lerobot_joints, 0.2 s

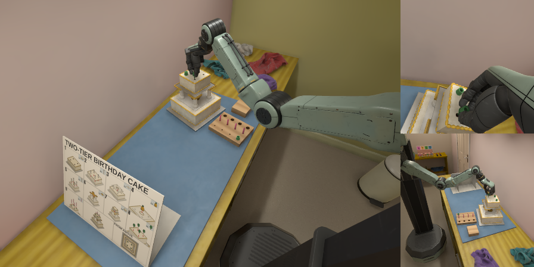R joints -67 52 69 -8 -82 10, 402 722 294, 3 4 -100, 58 81 5, 7, tips 19 42 148, 31 68 150, 8 69 150, -14 52 67. Torso joints 679. Base. Camera -300 294 790, 57 32 -75, 49 -87 -1
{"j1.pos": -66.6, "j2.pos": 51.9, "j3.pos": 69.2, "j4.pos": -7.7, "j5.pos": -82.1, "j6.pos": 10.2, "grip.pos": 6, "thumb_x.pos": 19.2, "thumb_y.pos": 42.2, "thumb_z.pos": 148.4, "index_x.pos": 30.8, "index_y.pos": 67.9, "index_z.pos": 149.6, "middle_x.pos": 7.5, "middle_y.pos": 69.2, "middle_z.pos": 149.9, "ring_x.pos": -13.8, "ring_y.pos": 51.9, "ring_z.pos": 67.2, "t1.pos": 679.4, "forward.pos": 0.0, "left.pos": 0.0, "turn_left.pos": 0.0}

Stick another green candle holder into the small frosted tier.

{"j1.pos": -66.6, "j2.pos": 51.4, "j3.pos": 68.8, "j4.pos": -7.8, "j5.pos": -81.3, "j6.pos": 10.4, "grip.pos": 0, "thumb_x.pos": 20.0, "thumb_y.pos": 53.8, "thumb_z.pos": 144.5, "index_x.pos": 29.3, "index_y.pos": 61.4, "index_z.pos": 147.2, "middle_x.pos": 7.4, "middle_y.pos": 63.5, "middle_z.pos": 147.5, "ring_x.pos": -13.8, "ring_y.pos": 52.0, "ring_z.pos": 67.1, "t1.pos": 679.4, "forward.pos": 0.0, "left.pos": 0.0, "turn_left.pos": 0.0}
